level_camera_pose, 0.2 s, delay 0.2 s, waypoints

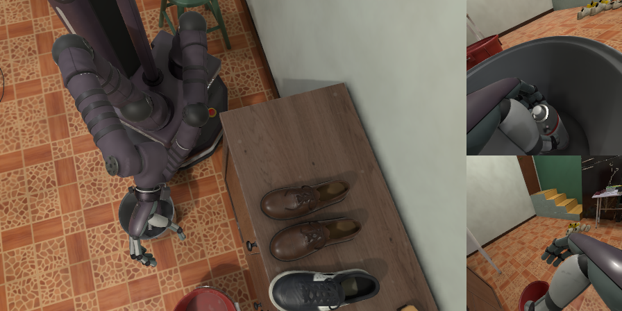R -133 943 27, 51 64 -57, -75 1 -66, 80, tips 15 -5 140, 21 90 141, 4 89 141, -12 90 136, -27 93 120. L -335 1643 197, -27 96 -1, -10 -2 99, 49, tips 15 -12 140, 21 -75 141, 4 -77 139, -12 -69 135, -27 -73 120. Camera 1793, 4 96 29, 100 -4 0
R467736257551564443425501434080t500500500i500500500m500500500r500500500l500500500 L416911299473596499490498599049t500500500i500500500m500500500r500500500l500500500

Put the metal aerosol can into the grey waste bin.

Ri501499500m500500499 L416910300474596499490498599036t500498500i500501500m500499500r500499500l500499500
